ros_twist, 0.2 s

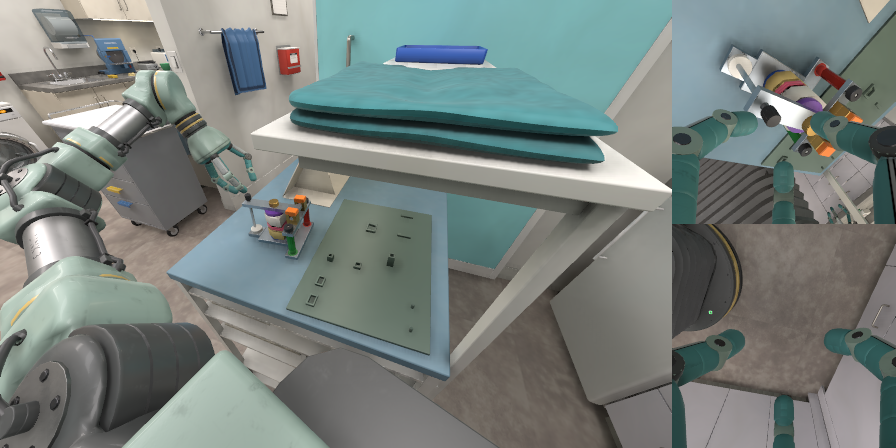R 233 -440 57, 0 0 -100, -3 -100 0, 70, tips 0 -43 147, 38 22 147, -37 21 147. L 387 547 176, 22 -43 -88, 97 -1 25, 48, tips 0 32 147, 28 -16 147, -27 -16 147. Base. Head 34 40. Camera 93 49 482, 63 43 -65, 56 -83 0

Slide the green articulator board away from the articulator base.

right_twist: {linear: {x: 0.000, y: 0.000, z: 0.000}, angular: {x: 0.00, y: 0.00, z: 0.00}}
right_gripper: {position: 0.070}
right_thumb: {thumb_x: 0.000, thumb_y: 0.000, thumb_z: 0.000}
right_index: {index_x: 0.000, index_y: 0.000, index_z: 0.000}
right_middle: {middle_x: 0.000, middle_y: 0.000, middle_z: 0.000}
left_twist: {linear: {x: -0.010, y: -0.051, z: 0.021}, angular: {x: 0.04, y: 0.08, z: -0.13}}
left_gripper: {position: 0.094}
left_thumb: {thumb_x: 0.000, thumb_y: 0.085, thumb_z: 0.001}
left_index: {index_x: 0.068, index_y: -0.044, index_z: 0.000}
left_middle: {middle_x: -0.072, middle_y: -0.039, middle_z: 0.001}
cmd_vel: {linear: {x: 0.000, y: 0.000}, angular: {z: 0.00}}
head: {pan: 0.00, tilt: 0.00}
